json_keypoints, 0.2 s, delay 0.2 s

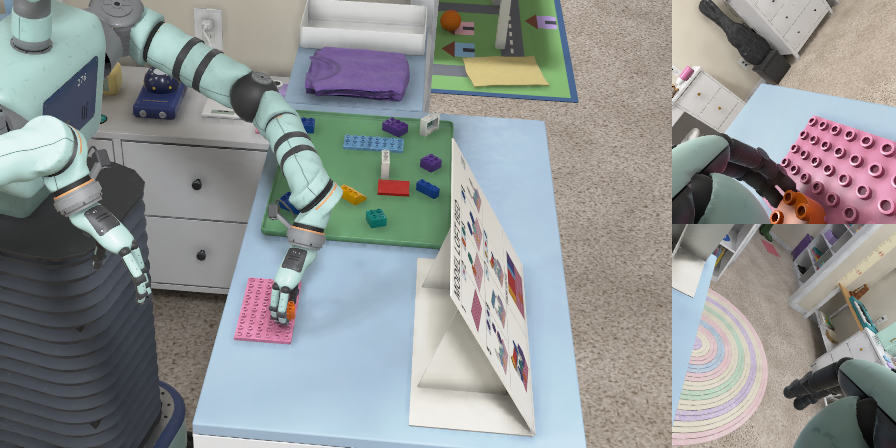R 413 -391 272, 0 0 -100, 93 -38 0, 81, tips 13 -10 103, 18 89 104, 3 90 105. L 551 -102 23, -1 -1 -100, 3 100 -1, 41, tips 13 -11 104, 18 -66 105, 4 -65 105. Base. Camera 1026 -1396 1204, -23 77 -59, 95 31 3
{"right": {"points": [413.1, -391.1, 391.8, 366.5, -371.9, 271.8, 459.7, -409.7, 271.7], "thumb": [12.7, -10.4, 103.3], "index": [17.8, 89.0, 104.3], "middle": [3.4, 89.6, 105.3]}, "left": {"points": [552.3, -101.0, 142.9, 552.4, -71.8, 22.5, 550.5, -133.0, 23.2], "thumb": [12.7, -11.3, 104.3], "index": [18.5, -65.6, 105.1], "middle": [3.8, -64.7, 104.8]}, "base": [0.0, 0.0, 0.000]}

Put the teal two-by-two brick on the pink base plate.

{"right": {"points": [413.6, -391.1, 391.4, 366.9, -371.9, 271.5, 460.1, -409.8, 271.3], "thumb": [12.6, -10.3, 103.3]}, "left": {"points": [560.0, -64.0, 169.8, 557.7, -31.9, 49.5, 560.7, -98.4, 50.1], "thumb": [12.7, -9.4, 104.3], "index": [17.5, -68.6, 105.1], "middle": [3.8, -68.3, 104.7]}, "base": [-0.1, -0.1, 0.000]}
